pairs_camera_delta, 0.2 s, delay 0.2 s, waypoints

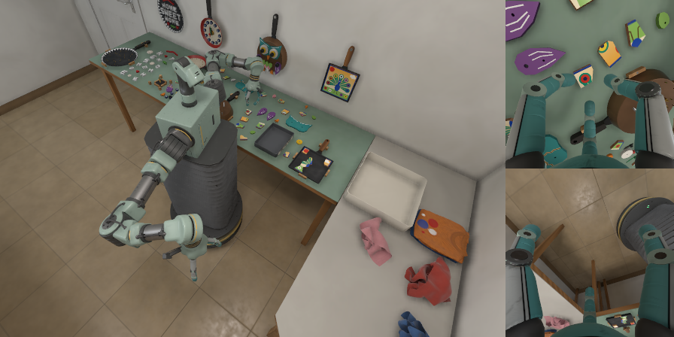R -199 314 906, -5 59 80, 2 -80 60, 142, tips 0 -82 147, 71 41 147, -71 41 147. L -18 -433 1617, -17 76 63, -43 52 -74, 49, tips 0 32 146, 28 -16 147, -28 -16 147. Base. Camera 1128, 5 -60 -80

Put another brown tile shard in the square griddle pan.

R: position x=+0 y=+0 z=+0 rotation rx=+0.0 ry=-0.3 rz=+0.2 index index_x=+0 index_y=+0 index_z=+0 middle middle_x=+0 middle_y=+0 middle_z=+0 | L: position x=-18 y=+27 z=+22 rotation rx=-0.8 ry=+2.9 rz=+4.5 grip=+1 thumb thumb_x=+0 thumb_y=+0 thumb_z=+0 index index_x=+0 index_y=+0 index_z=+0 middle middle_x=+0 middle_y=+0 middle_z=+0
